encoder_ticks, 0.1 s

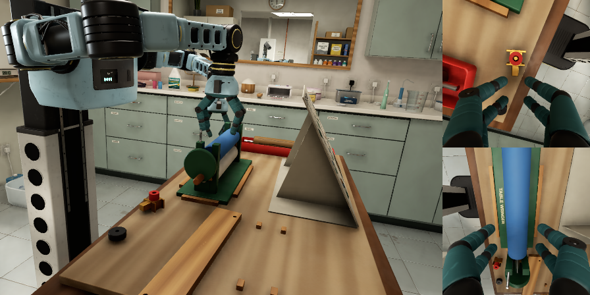R joints 97 22 -89 94 -84 93 -108, 455 -30 172, 0 0 -100, 100 1 0, 66, tips 18 -41 131, 19 41 131, -19 41 131, -19 -41 131. L joints 84 85 -95 133 -96 79 -111, 349 287 72, 2 -7 -100, -94 -35 0, 26, tips 18 21 131, 19 -21 131, -19 -21 131, -19 21 131. Torso joints 655. Base. Camera 666 -779 340, -25 93 -28, 96 28 6
3150,2298,1032,3120,1096,3102,819,66,18,-41,131,19,41,131,-19,41,131,-19,-41,131,3005,3018,972,3563,955,2945,782,26,18,21,131,19,-21,131,-19,-21,131,-19,21,131,655,0,0,2048

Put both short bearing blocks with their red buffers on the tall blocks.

3187,2381,1069,3174,1139,3149,822,66,18,-41,131,19,41,131,-19,41,131,-19,-41,131,3005,3017,972,3563,955,2946,783,25,18,20,131,19,-21,130,-19,-21,131,-19,21,131,655,0,0,2048
